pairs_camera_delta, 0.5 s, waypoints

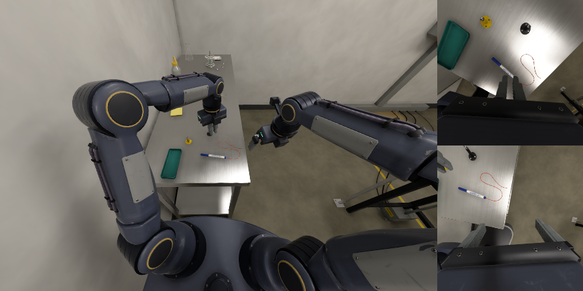R 178 -6 557, -8 37 93, 96 -22 17, 110. L -26 -66 668, 0 62 79, 86 -40 31, 11. Camera 1494, 0 -62 -79

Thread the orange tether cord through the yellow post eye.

R: position x=+27 y=+45 z=+16 rotation rx=+13.8 ry=-19.3 rz=-13.3 | L: position x=+106 y=+22 z=+63 rotation rx=+0.3 ry=-18.2 rz=-23.6
